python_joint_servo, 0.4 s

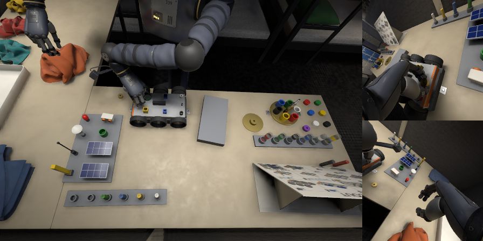R joints 97 77 -79 119 89 -70 19, 482 -291 243, 0 1 -100, 91 42 0, 25, tips 15 27 124, 24 67 125, 6 67 125, -10 40 66, -21 39 59. L joints 95 4 -107 95 82 -108 160, 474 30 80, 0 0 -100, -32 -95 0, 19, tips 15 -30 124, 23 -65 125, 6 -63 124, -10 -40 63, -21 -39 57. Torso joints 701. Base. Camera 806 360 744, -44 -14 -89, -41 91 6
right.servo_j([1.692, 1.338, -1.381, 2.075, 1.547, -1.213, 0.340])
right.gripper.move(0.025)
right.move_thumb(0.015, 0.027, 0.124)
right.move_index(0.024, 0.067, 0.125)
right.move_middle(0.006, 0.067, 0.125)
right.move_ring(-0.010, 0.040, 0.066)
right.move_little(-0.021, 0.039, 0.059)
left.servo_j([1.665, 0.078, -1.876, 1.650, 1.426, -1.880, 2.790])
left.gripper.move(0.019)
left.move_thumb(0.015, -0.030, 0.124)
left.move_index(0.023, -0.065, 0.125)
left.move_middle(0.006, -0.063, 0.124)
left.move_ring(-0.010, -0.040, 0.063)
left.move_little(-0.021, -0.039, 0.057)
torso.move(0.701)
base.move(0.000, 0.000, 0.000)

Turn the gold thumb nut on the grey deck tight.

right.servo_j([1.692, 1.336, -1.381, 2.073, 1.546, -1.214, 0.340])
left.servo_j([1.735, 0.171, -1.942, 1.880, 1.199, -1.690, 2.441])
left.gripper.move(0.004)
left.move_thumb(0.016, -0.041, 0.121)
left.move_index(0.023, -0.060, 0.124)
left.move_middle(0.006, -0.061, 0.123)
left.move_ring(-0.010, -0.040, 0.059)
left.move_little(-0.021, -0.039, 0.053)
